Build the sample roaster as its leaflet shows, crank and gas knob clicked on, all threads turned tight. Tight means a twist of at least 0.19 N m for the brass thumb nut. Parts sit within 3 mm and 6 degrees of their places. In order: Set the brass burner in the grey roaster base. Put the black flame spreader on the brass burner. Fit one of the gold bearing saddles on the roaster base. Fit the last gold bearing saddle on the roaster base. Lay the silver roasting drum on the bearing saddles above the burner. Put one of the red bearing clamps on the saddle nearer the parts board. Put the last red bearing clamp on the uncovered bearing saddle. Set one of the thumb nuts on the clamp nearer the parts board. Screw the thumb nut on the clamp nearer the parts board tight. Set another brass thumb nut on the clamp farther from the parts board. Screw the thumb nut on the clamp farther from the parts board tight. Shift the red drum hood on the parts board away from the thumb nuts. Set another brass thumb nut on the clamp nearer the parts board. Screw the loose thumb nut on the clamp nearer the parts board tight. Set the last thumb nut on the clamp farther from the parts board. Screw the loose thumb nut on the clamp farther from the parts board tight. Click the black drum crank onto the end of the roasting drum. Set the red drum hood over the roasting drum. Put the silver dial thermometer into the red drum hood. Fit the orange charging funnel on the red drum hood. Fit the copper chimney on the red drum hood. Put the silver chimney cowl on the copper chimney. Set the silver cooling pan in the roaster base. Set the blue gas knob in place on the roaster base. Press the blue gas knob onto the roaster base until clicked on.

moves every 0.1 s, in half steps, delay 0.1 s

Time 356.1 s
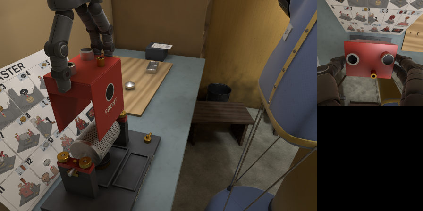C533 R464545354499600499526501597125t500425677i515573678m485572678e518431449

R501548496
R502556498
R502558500
R502558500
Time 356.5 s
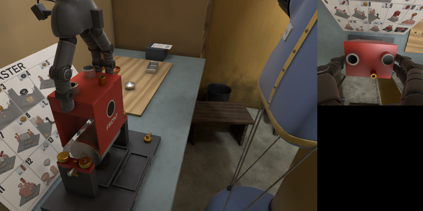C533 R464557353499600499526501597125t500425677i515573678m485572678e514437449

R504558499
R504552499
R502546500
R502536500
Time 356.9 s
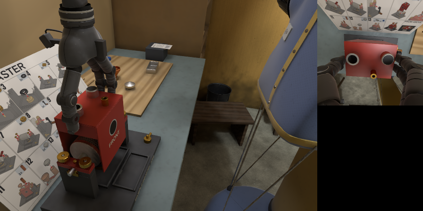C533 R463571353499600499526501597125t500425677i515573678m485572678e507446449

R502528500
R502520500
R502514500
R502508500e497504494
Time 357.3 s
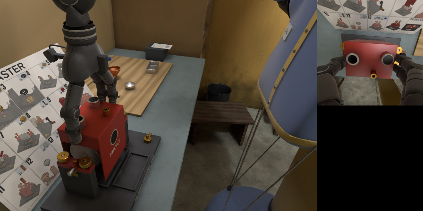C533 R463577353499600499526501597125t500425677i515573678m485572678e505450448

hold
hold
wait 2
R502498500
R502502502
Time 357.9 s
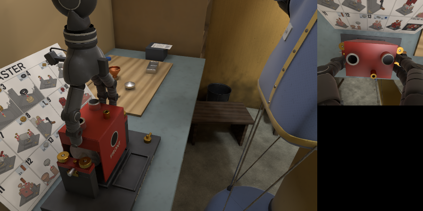C533 R463578353499600499526501597125t500425677i515573678m485572678e505449448

R502504502
R502504502
R502504502
R502504502
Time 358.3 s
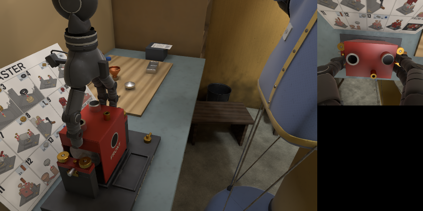C533 R463580354499600499526501597125t500425677i515573678m485572678e505450448

R502502500
R502502500
R502502500
R502502500
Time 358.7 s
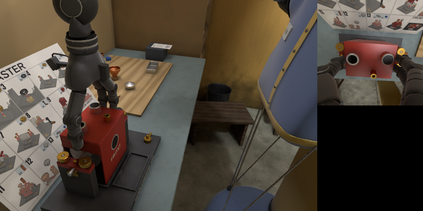C533 R463581354499600499526501597125t500425677i515573678m485572678e504451448

R502502498
R502504498
R502502500
R502502500
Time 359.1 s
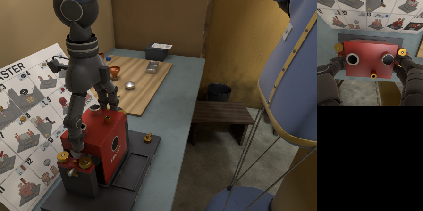C533 R463583354499600499526501597125t500425677i515573678m485573678e504452448

R502496498
hold
hold
hold
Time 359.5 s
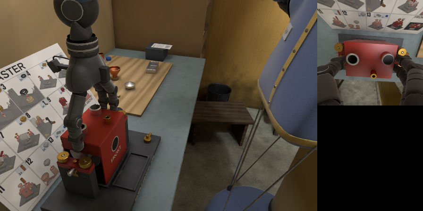C533 R463583354499600499526501597125t500425677i515573678m485573678e504452448

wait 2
R502498500t500518502i500485502m500485502
Rt500502500i500499500m500499500
Rt500499500i500501500m500501500
R502498498t500498500i500502500m500502500
Rt500497500i500503500m500503500
Rt500494500i500506500m500506500
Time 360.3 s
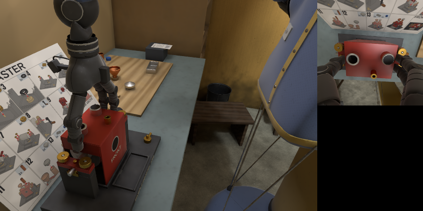C533 R463583354499600499526501597130t500422677i515576678m485575678e504452448

Ri500506500m500507500
Rm500504500
hold
hold
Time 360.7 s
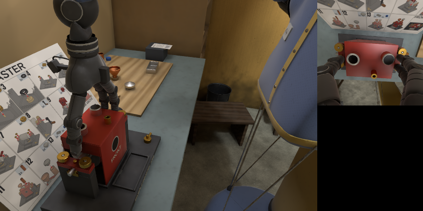C533 R463583354499600499526501597144t500416677i515583678m485582678e504452448

R502494500
R502484500
R502474498
R504462497
R504458497
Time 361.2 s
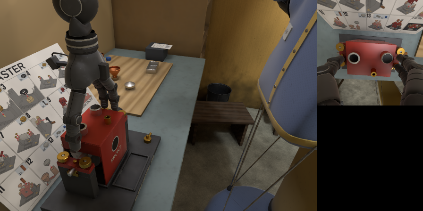C533 R463580354499600499526501597144t500416677i515583678m485582678e505450448

R502458500
R500466500
hold
R502496498500500500500
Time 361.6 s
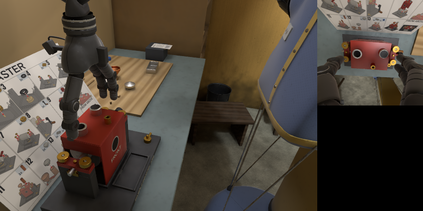C533 R463572354499600499526501597144t500416677i515583678m485582678e507446449

hold
hold
R503486504500502500500t500508500i500491500m500491500
R500474514t500513500i500487500m500487500
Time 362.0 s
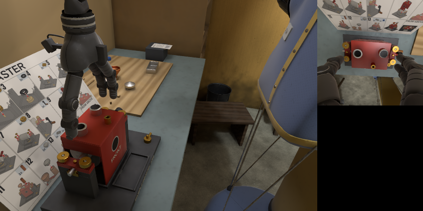C533 R463571354499600499526501597144t500416677i515583678m485582678e507446449

R496476539500508500500i500487500m500487500
R491486562500512500500t500506500i500487500m500487500
R487496575500514500500t500504500i500487500m500487500
R487504577500514500500t500505499i500487500m500487500
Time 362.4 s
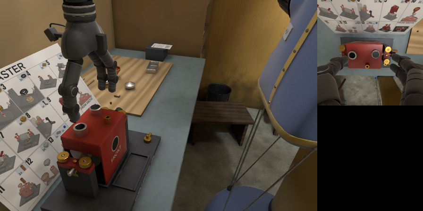C533 R462567362499600499531501595115t500429677i515567678m485567678e509444457

R489508574500514500500t500507499i500487500m500487500e503504558
R490508572500514500500t500509500i500487500m500487500
R490506570502514500500t500510500i500488500m500488500
R488508572502514500500t500510500i500488500m500488500
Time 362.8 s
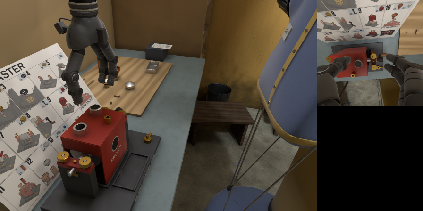C533 R459569378498600498541502591091t500437676i515550678m485550678e510444471

R488510570502514500500t500510500i500488500m500488500
R488510572500514500500t500510500i500488500m500488500
R488510572500514500500t500512500i500489500m500490500
R488510572502514500500t500512500i500495500m500495500
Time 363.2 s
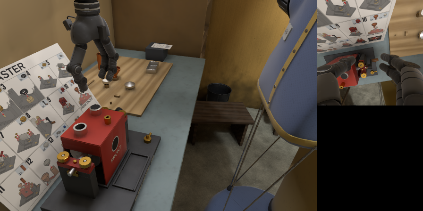C533 R456571395499600499550502586064t500450676i515536678m485536678e511446484

R488508570502514500500t500512500i500497500m500497500e509506545
R488508570502514500500t500512500m500498500
R488508572502514500500t500504499i500495499m500495499
R490510570500514500500t500516495i500485496m500485496
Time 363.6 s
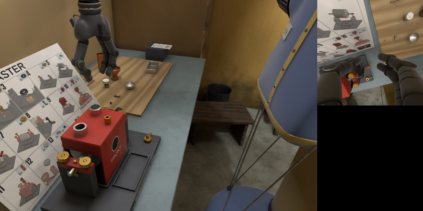C533 R453574411499600499559501580042t500465676i515530678m485530678e513447496

R488510572500514500500t500504500i500498500m500498500
R488510572502514500500t500514497i500492498m500492498
R488508570502514500500t500495502i500508502m500508502e512510541
R488508569500514500500t500494502e514510542
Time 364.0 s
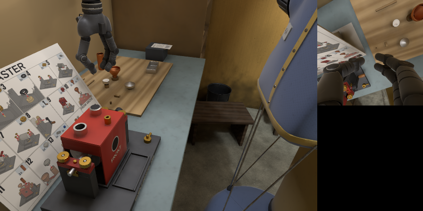C533 R450577427499600499568501574024t500475674i515522676m485522676e516450507

R488510570500514500500
R488512572502514500500i500503501
R488514572502514500500
R490516568500514500500
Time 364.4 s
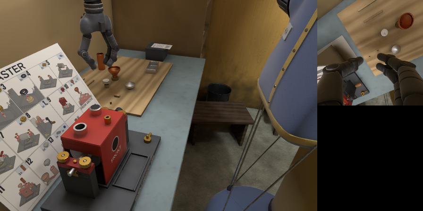C533 R447580446500600500576501565036t500470676i515529678m485528678e520454519

R490522568500514502500
R490528566502514502500e507522531
R490538558502512500500
R493548546502510500500e493550531
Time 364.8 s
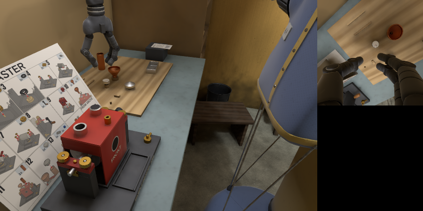C533 R444586461499600500582501557037t500470676i515529678m485529678e522458527

R496554529e487568534
R498550516e485558522
R499540506e487538510
R502532498e488526502
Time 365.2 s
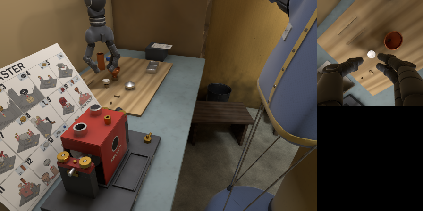C533 R443596467500600500584500554037t500470676i515529678m485529678e520468532

R503524495e492520499
R503518495500502500500e494516501
R502508498
hold
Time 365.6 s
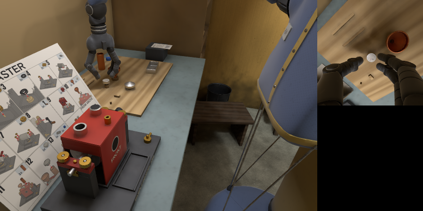C533 R443603467500600500585500553037t500470676i515529678m485529678e519471532

hold
hold
hold
R502506498
R502516498
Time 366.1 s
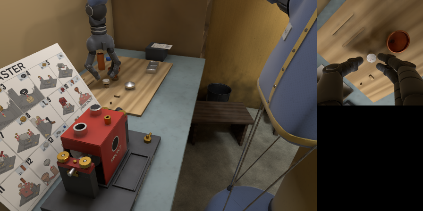C533 R443603467500600500585500553037t500470676i515529678m485529678e519472532

R502520500
R502518500
R502514498
R502512498
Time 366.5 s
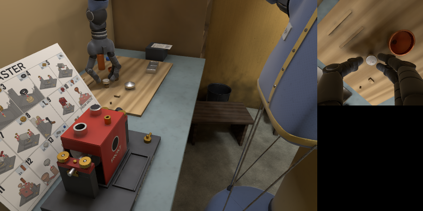C533 R443608467500600500585500553037t500470676i515529678m485529678e518474532

R502508498
R502504498
R502500498
hold
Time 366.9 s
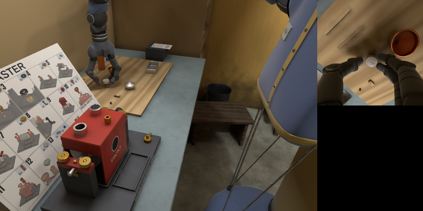C533 R443610467500600500585500553037t500470676i515529678m485529678e517476532

hold
Rt500504500i500496500m500497500
Ri500495500m500496500
Rt500505500i500495500m500496500
Rt500505500i500495500m500496500
Rt500504500i500495500m500496500
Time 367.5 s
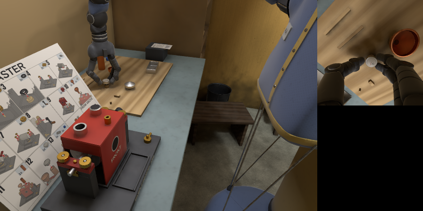C533 R443610467500600500585500553027t500474676i515524678m485525678e517476532

Rt500504500i500495500m500496500
Rt500501500i500499500m500499500
Rt500504498i500497498m500498499
Rt500508497i500494497m500495498
Rm500494498
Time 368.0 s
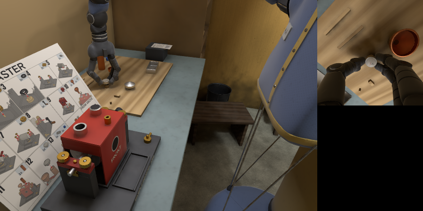C533 R443610467500600500585500553023t500477677i515522678m485523678e517476532

Rt500508497i500493498
R502494498
R502492498
R502484498t500507498
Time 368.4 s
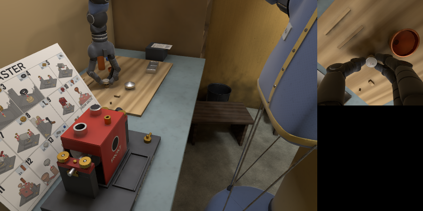C533 R443610467500600500585500553021t500478676i515522678m485523678e517476532

R501472496
R502460490
R505452481
R511448464
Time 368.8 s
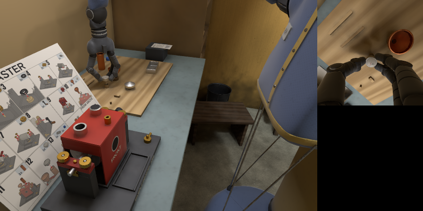C533 R443605466500600500585500553022t500478676i515522678m485523678e518473532

R516446445e496470474
R519448424e490468463
R521450412
R524454405500502500500
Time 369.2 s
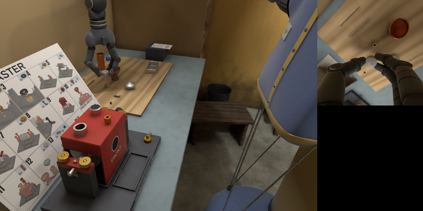C533 R446594455499600500585501553022t500478676i515522678m485523678e518466527

R526458403
R526460401
R524460401e479478440
R524460401e481478438
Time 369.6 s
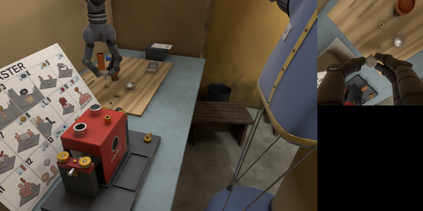C533 R451585435499600500585501552022t500478676i515522678m485523678e514461516

R526458401e483482440
R526460401500502500500e483484440
R526460403e485482438
R526462401e484484436
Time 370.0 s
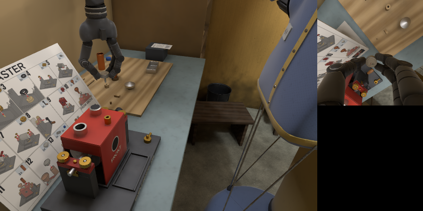C533 R456576414499600500586501552022t500478676i515522678m485523678e511456502

R524460401e486486433
R524460401e488486433
R524460401498502500500e492486430
R526462401e493486428
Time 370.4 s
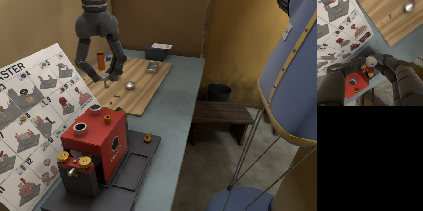C533 R461568393499600500586501552022t500478676i515522678m485523678e508451487

R526462403
R526464399
R526470401
R523484410
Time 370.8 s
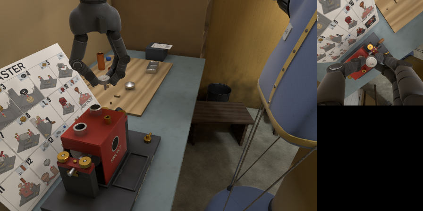C533 R468560369499600500586501551022t500478676i515522678m485523678e507447466

R519498424500502500500
R515516449
R508530473
R502532490e489518492
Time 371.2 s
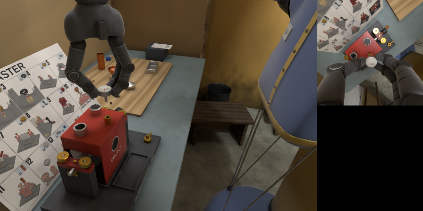C533 R471560355499600500587500550022t500478676i515522678m485523678e506448457

R502526498
R504512499
R504502497
hold
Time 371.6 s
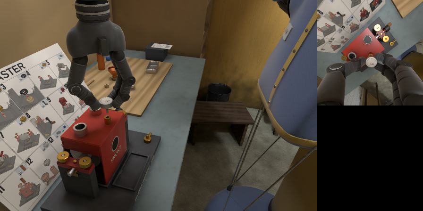C533 R471566354500600500587501550022t500478676i515522678m485523678e504451455

hold
hold
R500502500498500500500
R500508502496498501500
R501508504496498499500
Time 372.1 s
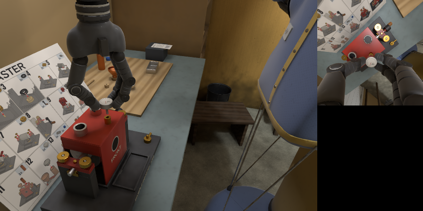C533 R471567354499600498586502551022t500478676i515522678m485523678e503452457

R501506504496500499500
R500506500
R502506498
R502506498
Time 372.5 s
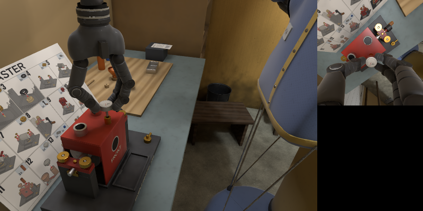C533 R470569355500600496586502550022t500478676i515522678m485523678e502454459

R502506498
R502508498
R502508498
R502506498
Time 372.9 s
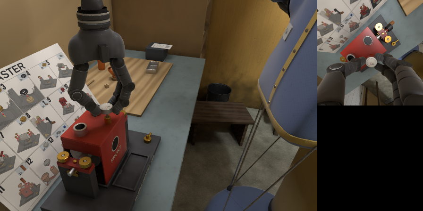C533 R470571355500600496586502550022t500478676i515522678m485523678e502455459

R502506498
R502506500
R502506500
R502506500
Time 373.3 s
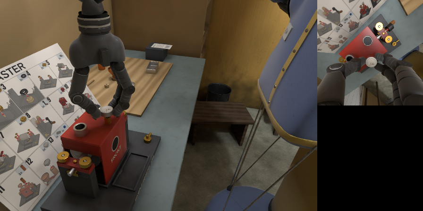C533 R470572355500600496586502551022t500478676i515522678m485523678e501456459

R502506498
R502504498
hold
R502498498
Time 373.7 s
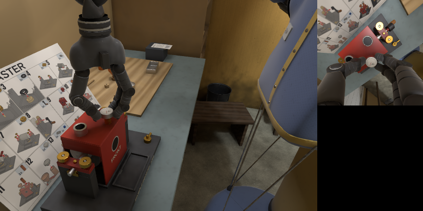C533 R470573355500600496586502550022t500478676i515522678m485523678e501457459

hold
hold
R502498500
hold
hold
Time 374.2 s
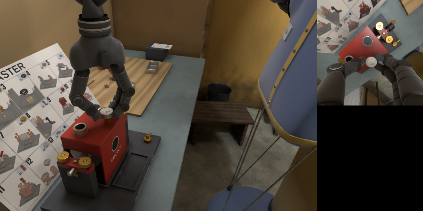C533 R470573355500600496586502550022t500478676i515522678m485523678e501457459

Rt500504499i500496499m500496499
Rt500501500i500499500m500499500
Rt500499500i500501500m500501500
Rt500498500i500503500m500503500
Rt500497500i500504500m500504500
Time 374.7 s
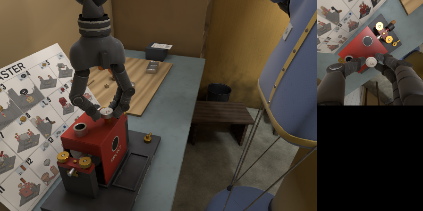C533 R470573355500600496586502550024t500476676i515523678m485524678e501457459

Rt500493500i500507500m500507500
Rt500485500i500514500m500514500
Rt500483500i500516500m500516500
hold
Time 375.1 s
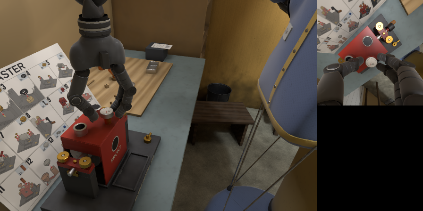C533 R470573355500600496586502550040t500468677i515531678m485531678e501457459

Ri500507500
Rt500497500i500503500
hold
R502494498
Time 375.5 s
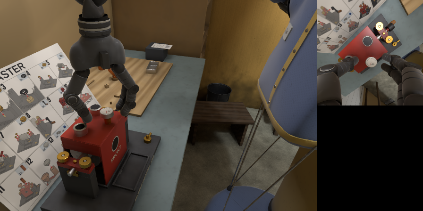C533 R470573355500600496586502550064t500456676i515543678m485543678e501457459

R502484498
R502470498
R502456498
R501450508
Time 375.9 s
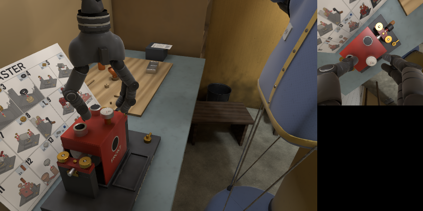C533 R470570355500600496586502550065t500456676i515543678m485543678e502455459

R498458531500504500500
R492474558500510500500
R488496585500514500500
R486514599502514500500e506508584
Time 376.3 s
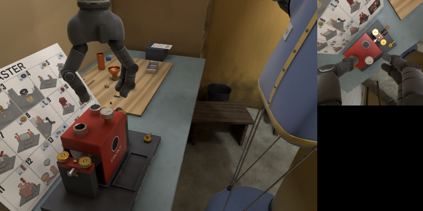C533 R469562364499600496589502546065t500456676i515543678m485543678e505451471

R485520603502516500500e506512584
R485520603502516500500e509516586
R485522603502516500500e510518583
R487522601502516500500e512520581
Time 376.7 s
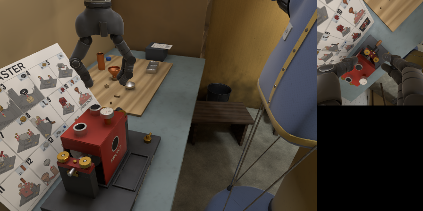C533 R465567387499600497593502536065t500456676i515543678m485543678e507454490

R487522601502516500500e516520579
R485524601502516500500e517520576
R485522601502516500500e519520574
R485522601502516500500e521522574
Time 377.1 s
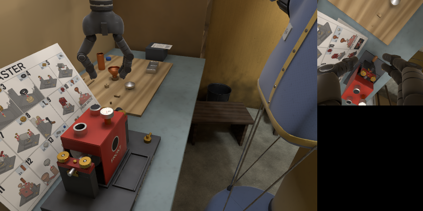C533 R462572410499600497597502524065t500456676i515543678m485543678e511458508

R485522601502516500500e525522571
R485522603502516500500
R485520601502516500500
R485522601502516500500
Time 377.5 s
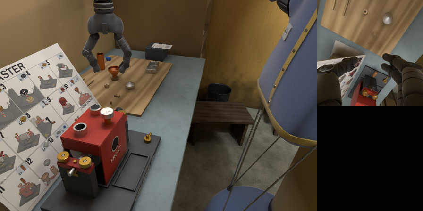C533 R458578433499600497599501512065t500456676i515543678m485543678e518463524

R485522601502516500500e529520558
R485522601504516499500
R487520601504516499500
R487522601502516500500
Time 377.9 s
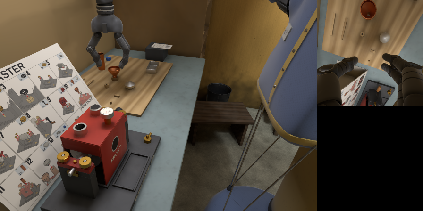C533 R454582452500600498600500501065t500456676i515543678m485543678e523466533

R485524601502514502500e530524552
R486526597502514502500e527520543
R488524583502514502500
R490524568502512500500
